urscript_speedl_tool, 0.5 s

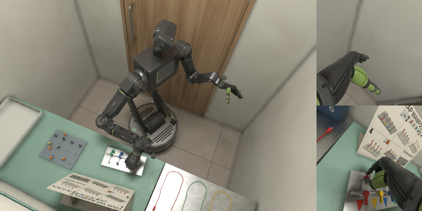R -102 1480 400, 1 100 -1, -58 0 -82, 2, tips 15 34 125, 18 57 126, 7 45 63, -10 43 56, -22 42 51. L 578 1359 852, 34 49 -80, -90 -9 -43, 96, tips 15 12 123, 21 -106 124, 4 -106 125, -13 -107 122, -28 -104 102. Base. Camera 1542, 3 86 50, 100 -3 0

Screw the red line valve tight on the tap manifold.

speedl(in_tool([0.002, -0.002, -0.002, -0.02, -0.01, 0.91]), a=5) # right
rq_move(255) # right
set_thumb([0.003, 0.000, 0.000]) # right
set_index([0.000, 0.000, 0.000]) # right
set_middle([0.000, 0.000, 0.000]) # right
set_ring([0.000, 0.000, 0.000]) # right
set_little([0.000, 0.000, 0.000]) # right
speedl(in_tool([0.000, 0.001, 0.000, 0.00, 0.00, 0.00]), a=5) # left
rq_move(0) # left
set_thumb([0.000, 0.000, 0.000]) # left
set_index([0.000, 0.000, 0.000]) # left
set_middle([0.000, 0.000, 0.000]) # left
set_ring([0.000, 0.000, 0.000]) # left
set_little([0.000, 0.000, 0.000]) # left
set_base([0.000, 0.000, 0.000])
